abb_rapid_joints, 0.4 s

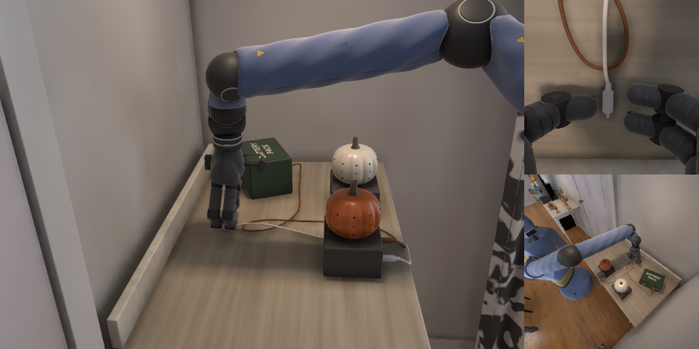R joints 119 -4 -118 67 -70 36 20, 877 184 28, 4 4 -100, -78 62 -1, 24, tips 0 -24 159, 15 23 160, -15 23 160. Torso joints 338. Base. Camera -25 560 586, 81 -42 -42, -47 -88 -4
MoveAbsJ [119.0,-4.3,-117.8,67.0,-70.2,36.4,20.1], vmax, fine, tool0;
g_MoveTo 24.4;
Set_thumb [0.0,-24.1,158.9];
Set_index [15.2,22.6,160.2];
Set_middle [-15.2,23.1,160.5];
Set_torso [338.2];
Set_base [0.0,0.0,0.0];

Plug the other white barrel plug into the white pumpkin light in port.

MoveAbsJ [117.3,-3.9,-117.8,68.2,-68.9,34.4,20.0], vmax, fine, tool0;
g_MoveTo 25.0;
Set_thumb [0.0,-24.2,158.9];
Set_index [15.2,22.1,160.2];
Set_middle [-15.2,23.0,160.5];
